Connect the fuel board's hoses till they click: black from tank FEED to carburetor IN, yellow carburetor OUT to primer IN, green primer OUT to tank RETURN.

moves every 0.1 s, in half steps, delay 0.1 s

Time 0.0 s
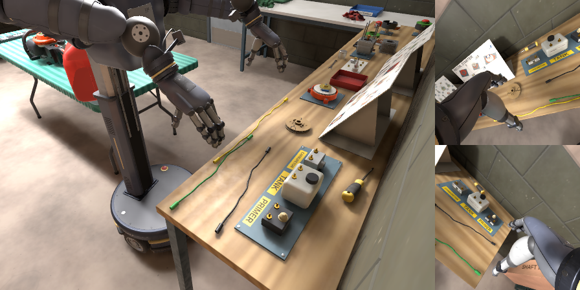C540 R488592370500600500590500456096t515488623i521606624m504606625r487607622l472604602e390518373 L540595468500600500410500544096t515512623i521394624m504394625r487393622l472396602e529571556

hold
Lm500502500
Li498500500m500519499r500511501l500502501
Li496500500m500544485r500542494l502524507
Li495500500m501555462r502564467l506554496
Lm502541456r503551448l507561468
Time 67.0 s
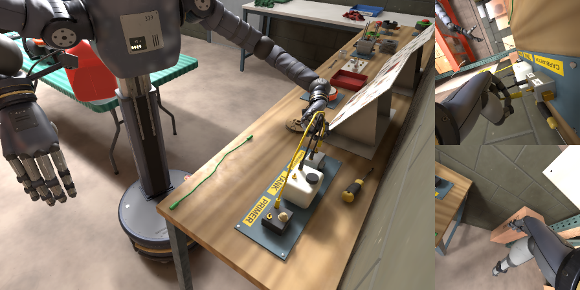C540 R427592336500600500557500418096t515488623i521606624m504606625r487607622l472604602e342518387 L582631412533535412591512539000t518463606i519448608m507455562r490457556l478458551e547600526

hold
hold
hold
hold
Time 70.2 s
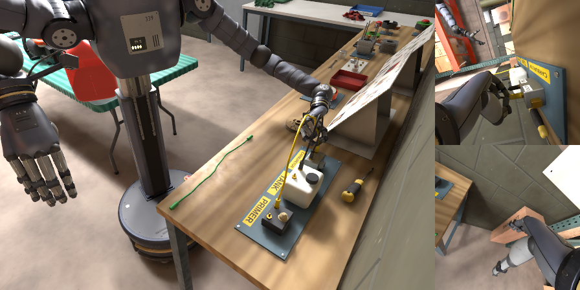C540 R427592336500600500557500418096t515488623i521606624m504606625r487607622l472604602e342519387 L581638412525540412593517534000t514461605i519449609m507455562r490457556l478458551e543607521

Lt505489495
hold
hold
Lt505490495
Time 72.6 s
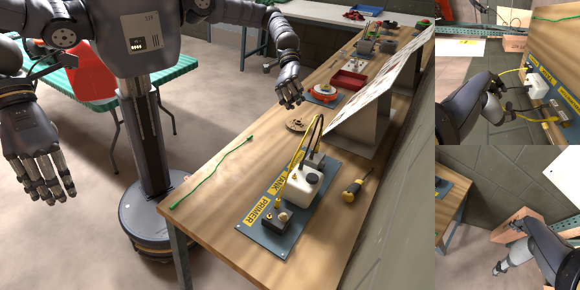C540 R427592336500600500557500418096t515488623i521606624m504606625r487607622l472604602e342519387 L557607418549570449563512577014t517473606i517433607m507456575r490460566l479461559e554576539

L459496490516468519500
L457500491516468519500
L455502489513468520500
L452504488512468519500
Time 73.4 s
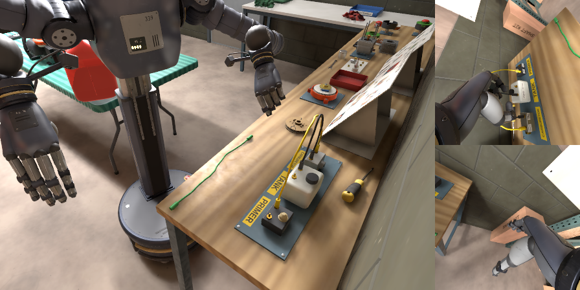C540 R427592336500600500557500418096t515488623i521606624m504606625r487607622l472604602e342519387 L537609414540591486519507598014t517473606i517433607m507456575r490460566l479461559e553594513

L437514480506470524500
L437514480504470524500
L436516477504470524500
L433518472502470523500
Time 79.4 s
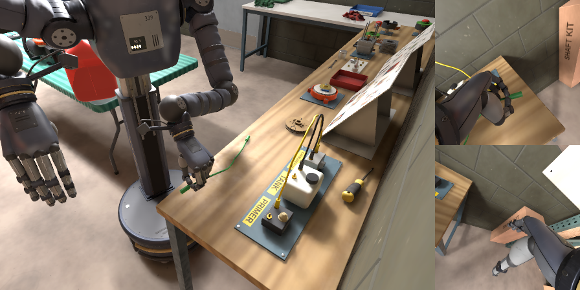C540 R427592336500600500557500418096t515488623i521606624m504606625r487607622l472604602e342518387 L486638368503598479434517573000t518463606i520448608m507455563r490457556l478458551e508618463

L545486485511514466500e533468477
L545488485510514468500
L547490485512514468500
L545492485512514468500
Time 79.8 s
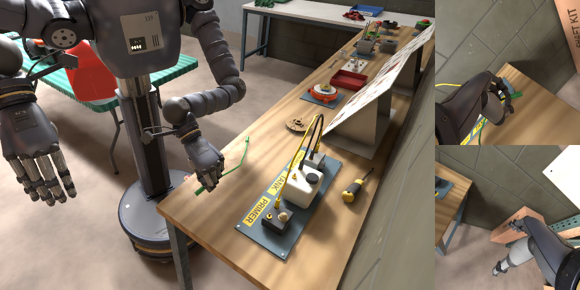C540 R427592336500600500557500418096t515488623i521606624m504606625r487607622l472604602e342519387 L497636365525596486447525581000t518463606i520448608m507455563r490457556l478458551e514612459

L545492485513514466500
L545494487511516466500
L545494487510516468500
L545496485510514468500
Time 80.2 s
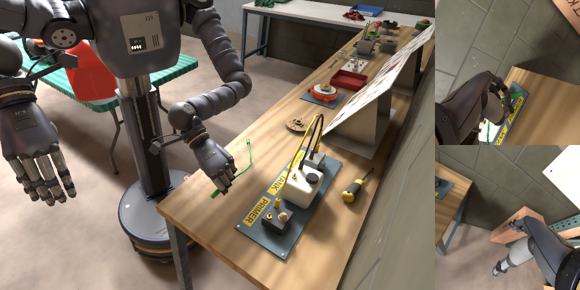C540 R427592336500600500557500418096t515488623i521606624m504606625r487607622l472604602e342519387 L507634362547588490464529589000t518463606i520448608m507455563r490457556l478458551e518607457

L545496485510514468500
L545498487513514466500
L545500487513514466500e518474492
L545500485510514468500
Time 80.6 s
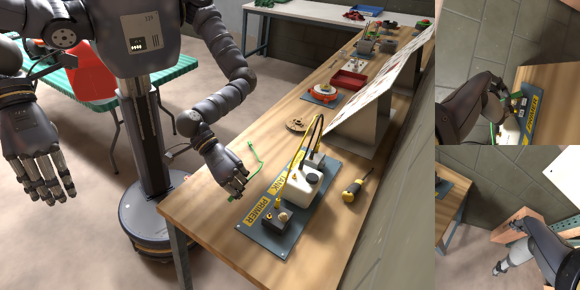C540 R427592336500600500557500418096t515488623i521606624m504606625r487607622l472604602e342519387 L517633358566575492480528594000t518463606i520448608m507455563r490457556l478458551e522602455

L545502485510516468500
L545504487512516468500
L545506487513514466500
L543506486510514468500
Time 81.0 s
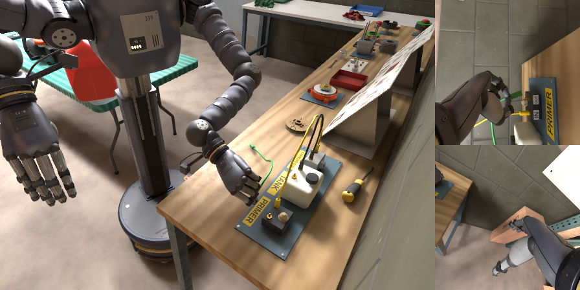C540 R427592336500600500557500418096t515488623i521606624m504606625r487607622l472604602e342518387 L528633355582557490497522598000t518463606i520448608m507455563r490457556l478458551e525598455

L540508488510514469500
L536508489509512471500
L529508491508510477500
L518508494506508485500
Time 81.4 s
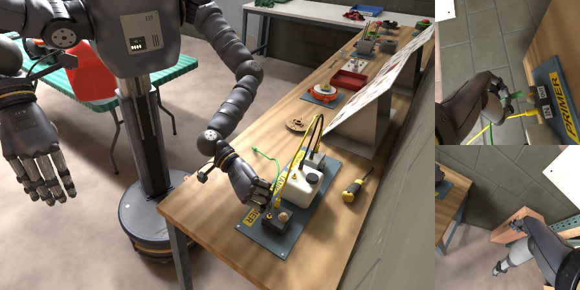C540 R427592336500600500557500418096t515488623i521606624m504606625r487607622l472604602e342518387 L536635352590540485510514598000t518463606i520448608m507455563r490457556l478458551e526597455

L509504498
hold
L500500500500500500500
hold
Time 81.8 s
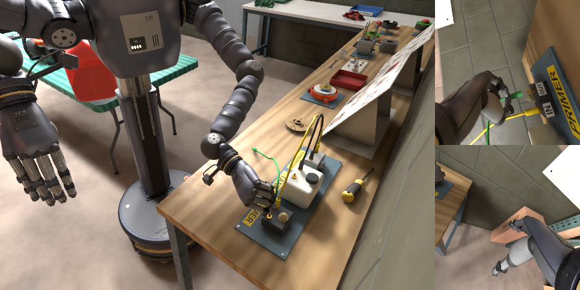C540 R427592336500600500557500418096t515488623i521606624m504606625r487607622l472604602e342518387 L537635352591537484512513599000t518463606i520448608m507455563r490457556l478458551e526597455

hold
hold
hold
hold
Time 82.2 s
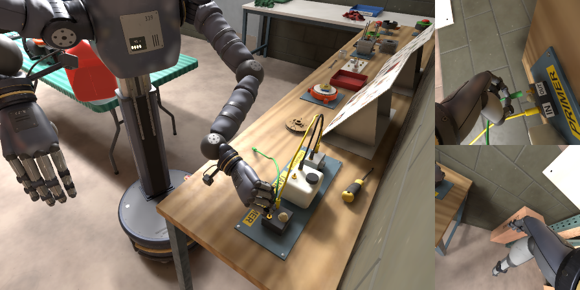C540 R427592336500600500557500418096t515488623i521606624m504606625r487607622l472604602e342518387 L537635352591537484512513599000t518463606i520448608m507455563r490457556l478458551e526597455

hold
hold
hold
hold
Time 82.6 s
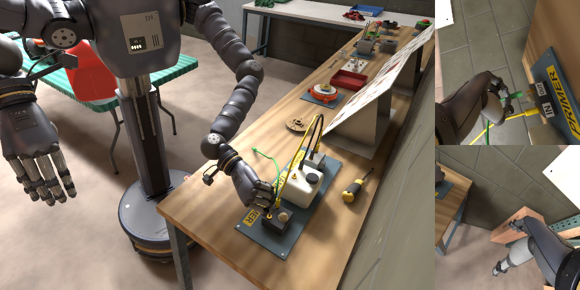C540 R427592336500600500557500418096t515488623i521606624m504606625r487607622l472604602e342518387 L537635352591537484512513599000t518463606i520448608m507455563r490457556l478458551e526597455

L500504500502504499500
L500510500505506497500
L501514502
L500514502
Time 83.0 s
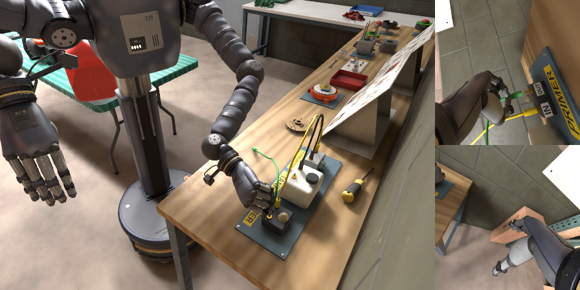C540 R427592336500600500557500418096t515488623i521606624m504606625r487607622l472604602e342518387 L537637352591537483514510598000t518463606i520448608m507455563r490457556l478458551e526597455

L498512500
L496512499e497498495
L497516503
L499524504t501493497i501507496
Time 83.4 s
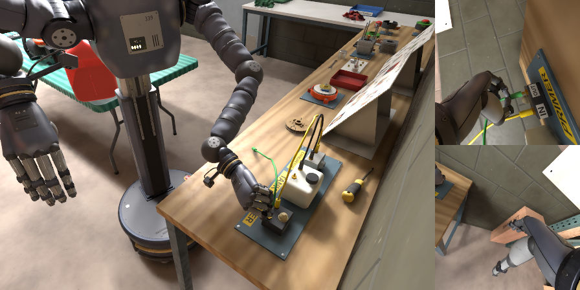C540 R427592336500600500557500418096t515488623i521606624m504606625r487607622l472604602e342519387 L537639352592536483514511598000t518463606i520448608m507455563r490457556l478458551e526597455

L499534504t501492497i501508495
L501538504t501491496i501510494
L500544508t501490495i500511493
L500544508t504490495i502512492
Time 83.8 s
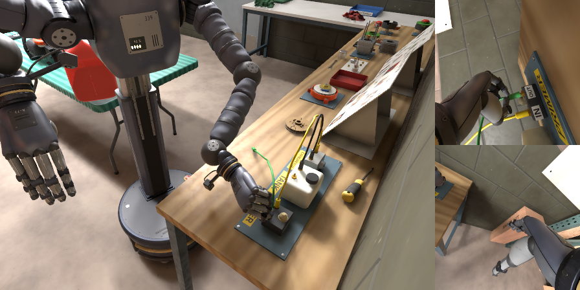C540 R426592336500600500557500418096t515488623i521606624m504606625r487607622l472604602e342519387 L536641352592536482515512598000t514461605i519448608m507455563r490457556l478458551e524599454

L502542507
L503530505
L501510504
L500492502
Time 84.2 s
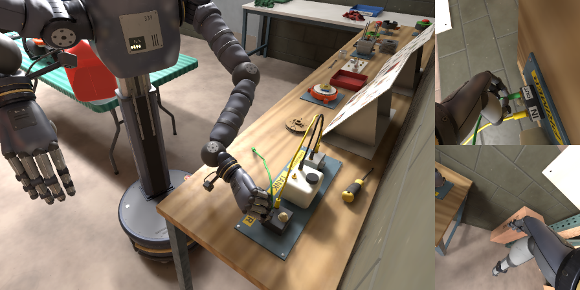C540 R426592336500600500557500418096t515488623i521606624m504606625r487607622l472604602e342519387 L536642352591536482515511598000t514461605i519447609m507455563r490457556l478458551e524599455

L500486500
L500484502i503513491
Lt505490495
hold
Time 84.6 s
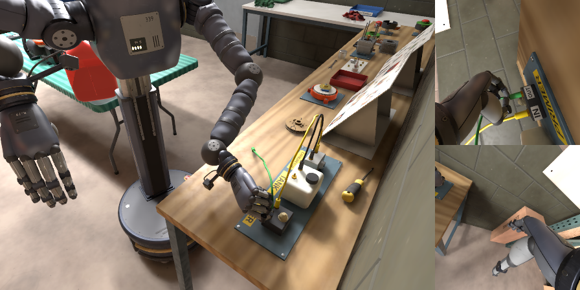C540 R427592335500600500557500418096t515488623i521606624m504606625r487607622l472604602e342519387 L536641352591537483514510598000t514461605i519449609m507455563r490457556l478458551e525599455

hold
hold
hold
hold
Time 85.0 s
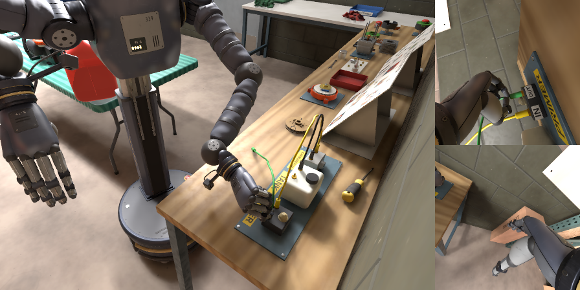C540 R427592335500600500557500418096t515488623i521606624m504606625r487607622l472604602e342519387 L536641352592537483514510598000t515461605i519449608m507455563r490457556l478458551e525598455

hold
hold
hold
hold
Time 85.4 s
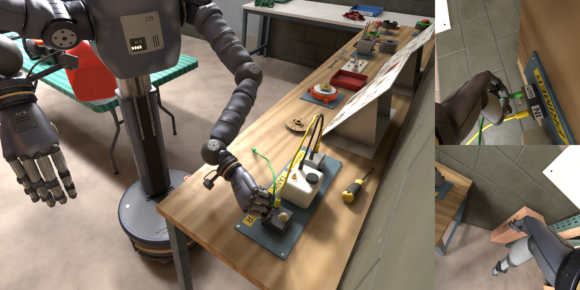C540 R427592335500600500557500418096t515488623i521606624m504606625r487607622l472604602e342519387 L537641352592536483514510598000t515461605i519449608m507455563r490457556l478458551e525598455

hold
hold
hold
hold
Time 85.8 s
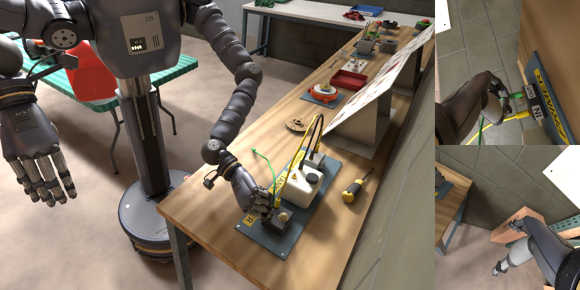C540 R427592335500600500557500418096t515488623i521606624m504606625r487607622l472604602e342519387 L537641352592536483514510598000t515461605i519449608m507455563r490457556l478458551e525598455

hold
L499494504
L499502506
L499510506
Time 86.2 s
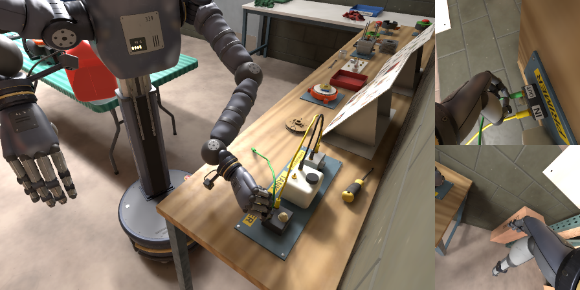C540 R427592335500600500557500418096t515488623i521606624m504606625r487607622l472604602e342519387 L537641352592536483515511598000t514461605i519449608m507455563r490457556l478458551e525599455

L498520508
L500528508
L498536508
L498538510
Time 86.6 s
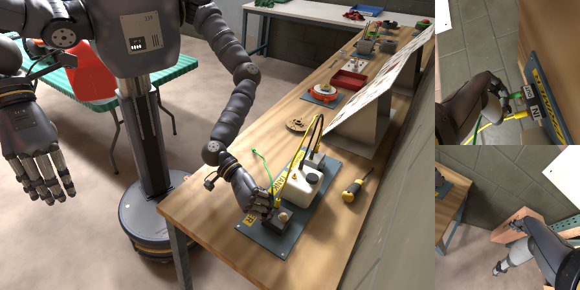C540 R426592336500600500557500418096t515488623i521606624m504606625r487607622l472604602e342519387 L537642352592535482515512598000t514461604i519448608m507455563r490457556l478458551e524599455

L499538510
hold
hold
hold
